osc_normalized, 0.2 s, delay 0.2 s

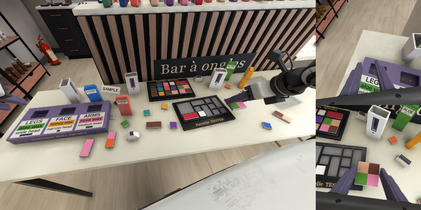R 354 -466 69, 51 -9 -86, -16 -99 0, 64. L 591 352 117, 60 12 -79, 20 -98 0, 35. Base. Camera 144 -28 430, 62 -24 -74, -35 -94 0

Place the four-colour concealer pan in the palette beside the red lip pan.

[0.045, 0.108, -0.002, 0.001, -0.001, 0.221, 0.07, 0.000, 0.000, 0.000, 0.000, 0.000, 0.000, 0.45, 0.000, 0.000, 0.000]
